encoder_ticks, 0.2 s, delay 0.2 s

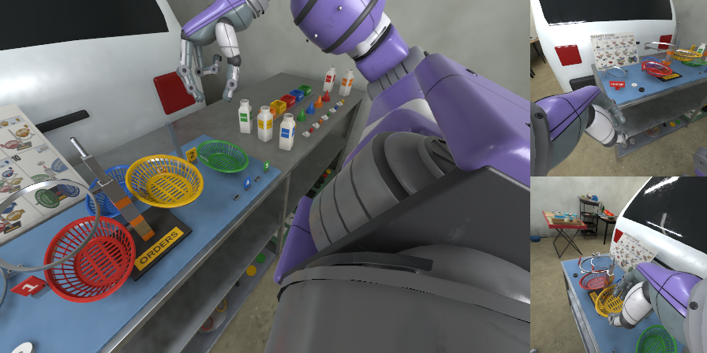R joints 139 102 -72 113 122 -88 5, 337 -362 1147, -10 31 -94, 93 36 2, 31, tips 15 23 124, 24 68 125, 6 70 125, -10 41 66. L joints 103 115 -89 124 131 -47 -23, 309 333 947, -17 -47 -87, -94 34 0, 15, tips 15 -32 125, 24 -61 125, 7 -62 125, -10 -40 66. Torso joints 393. Base. Head -69 44. Camera 128 -77 1277, 27 -67 -69, -93 -37 0
3631,3211,1226,3335,3434,1052,2108,31,15,23,124,24,68,125,6,70,125,-10,41,66,3220,3361,1036,3460,3542,1509,1788,15,15,-32,125,24,-61,125,7,-62,125,-10,-40,66,393,0,0,2048,1268,2544

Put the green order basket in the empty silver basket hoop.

3565,3158,1128,3173,3458,1072,1755,22,15,29,124,24,65,125,6,65,125,-10,41,65,3220,3360,1036,3460,3542,1509,1788,15,15,-31,125,24,-61,126,7,-61,126,-10,-40,66,393,0,0,2048,1269,2544
